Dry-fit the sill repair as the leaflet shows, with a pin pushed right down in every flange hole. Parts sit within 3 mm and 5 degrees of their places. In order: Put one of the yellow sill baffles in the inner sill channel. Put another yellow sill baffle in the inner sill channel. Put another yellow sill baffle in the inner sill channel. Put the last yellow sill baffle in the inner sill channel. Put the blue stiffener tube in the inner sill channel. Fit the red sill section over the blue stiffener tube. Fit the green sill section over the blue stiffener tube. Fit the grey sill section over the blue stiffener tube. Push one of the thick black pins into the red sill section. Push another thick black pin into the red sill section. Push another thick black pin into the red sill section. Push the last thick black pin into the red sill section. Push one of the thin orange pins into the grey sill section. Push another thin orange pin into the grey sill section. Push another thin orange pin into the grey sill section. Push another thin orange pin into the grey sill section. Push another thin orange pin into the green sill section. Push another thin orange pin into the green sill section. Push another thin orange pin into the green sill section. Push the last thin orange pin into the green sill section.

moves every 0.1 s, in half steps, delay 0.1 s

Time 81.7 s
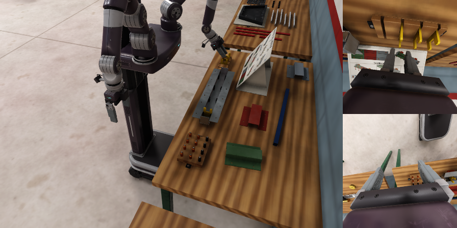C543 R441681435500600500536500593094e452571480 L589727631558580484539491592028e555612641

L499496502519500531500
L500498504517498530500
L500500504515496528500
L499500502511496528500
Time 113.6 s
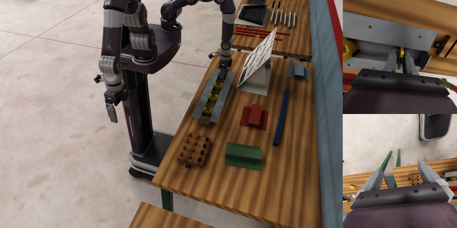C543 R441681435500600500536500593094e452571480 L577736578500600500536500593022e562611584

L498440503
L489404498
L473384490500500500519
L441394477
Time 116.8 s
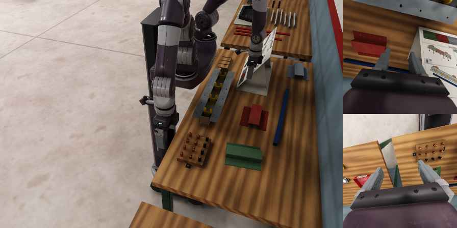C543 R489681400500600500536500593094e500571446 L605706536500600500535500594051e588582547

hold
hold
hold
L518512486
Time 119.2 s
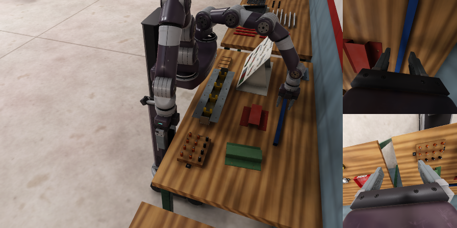C543 R489681400500600500536500593094e500571446 L648736500499600500590501457051e608629530

L503506499499500497500
hold
hold
hold
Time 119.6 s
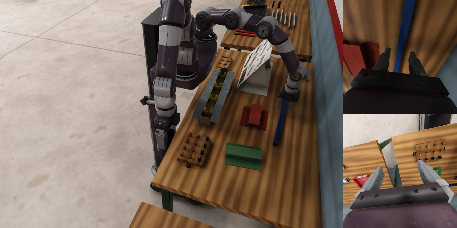C543 R489681400500600500536500593094e500571446 L649738499500600500590500457051e608633529

hold
L502530501
L503558502499500502486
L501554503
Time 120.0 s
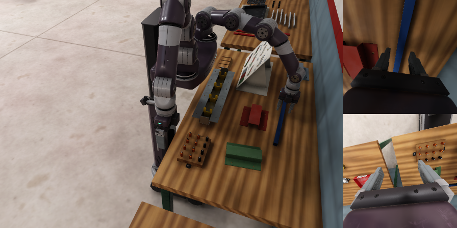C543 R489681400500600500536500593094e500571446 L649744499499600500590501457046e608639529

L501528503
L499510502
L497502501499500497464
L496500502
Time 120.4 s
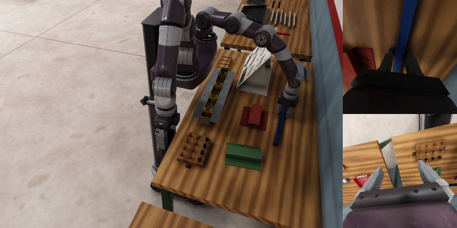C543 R489681400500600500536500593094e500571446 L650748499500600500590500457023e608643529

L498498503500500500500
hold
R504500505 L501494503
R520510517 L499474502
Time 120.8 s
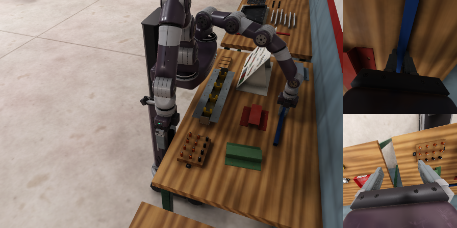C543 R489681400500600500536500593094e500571446 L649748499500600500590500457020e608643529

R541526533 L496446502
R570542551 L487412506
R590554564 L477386509
R599560572 L469374511501498503500
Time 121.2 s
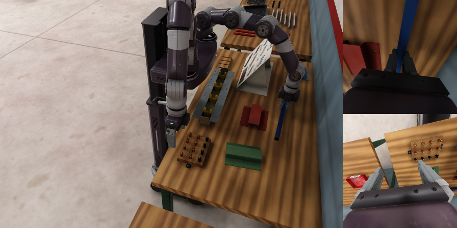C543 R504690409499600500536500593094e507572445 L647732499501600499590499457020e607625529

R601562573 L465370511
R602562571 L465372511
R603562572 L464372513502500501500
R602562571 L461374513502498501500
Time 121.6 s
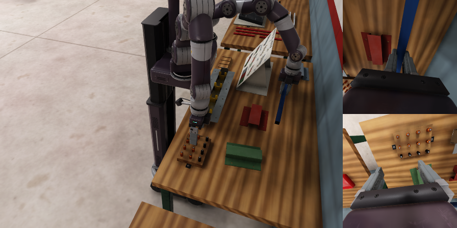C543 R523702422499600500536501593094e518576441 L641708501500600499591500458020e601606532

R597558568 L458376514
R576546555 L446384518
R554530539 L430394522
R528512520e522516518 L408416530499498502500e461454520
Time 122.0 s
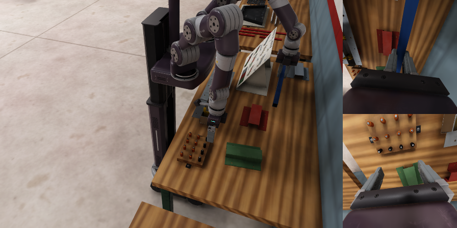C543 R542714435499600500536501593094e539585438 L631683504500600500591500458020e590586539

L392440533499496502500e424432537
L378474536500496500500
L378506536502496501500
L392540533501496503500
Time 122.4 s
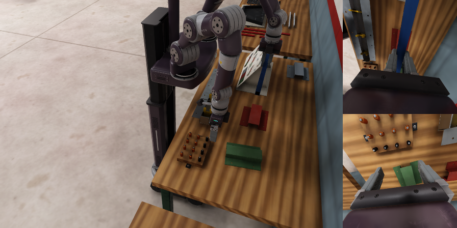C543 R543714436500600500536500593094e542587440 L608674510501600499592499461020e573571547

L406562529
L424578523
L438586520
L447594516500498500500
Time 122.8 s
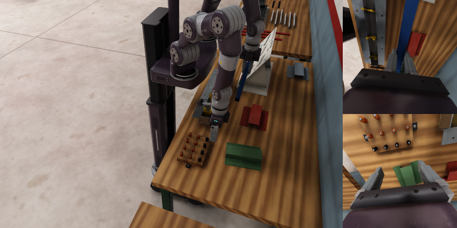C543 R544715436500600500535500594094e542587440 L590689515500600500593500463020e568571546

L453598515
L457598516
L460594515
Re501500498 L468574513500498500500e506566461
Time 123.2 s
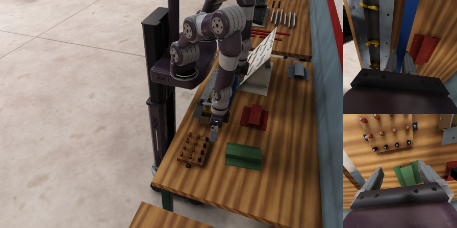C543 R544715436500600500535500594094e542587440 L581710518500600500593500464020e572583533

L477552509
L486526508
hold
Le491504518
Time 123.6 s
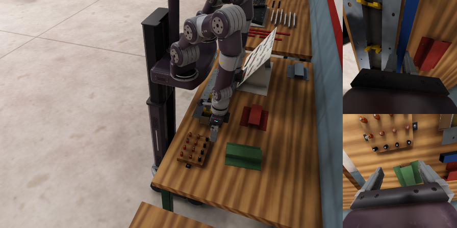C543 R544714436500600500535500594094e542587440 L577720519500600500593500464020e573593526

Re501500498 Le492502516
hold
hold
L499498502
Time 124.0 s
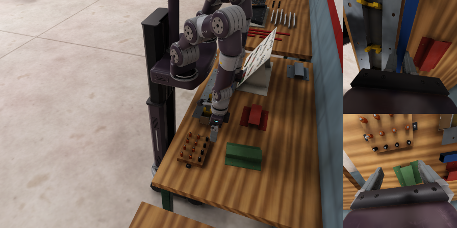C543 R544715436500600500535500594094e542587440 L577720519500600500593500464020e572593528

hold
R498498503
hold
hold
R500496504
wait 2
Le495502511 B496502500
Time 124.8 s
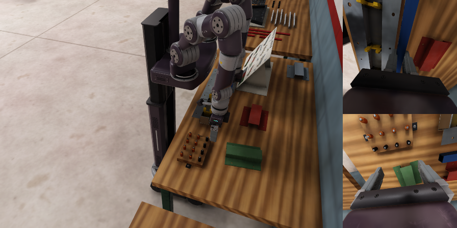C543 R544714436500600500535500594094e542587440 L577720519500600500593500464020e572593528

B485506500
B470512500
B460517500
R488494511 B458518500
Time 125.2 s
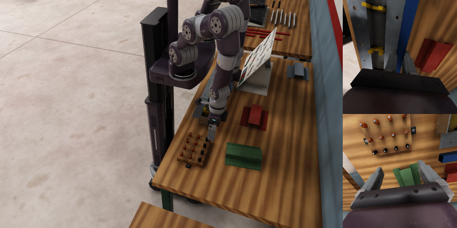C543 R538715441499600500535500594094e533587448 L571720524500600500593501465020e563593537

B465515500
R505502496500502500500 B478509500
hold
R515506488502500501500
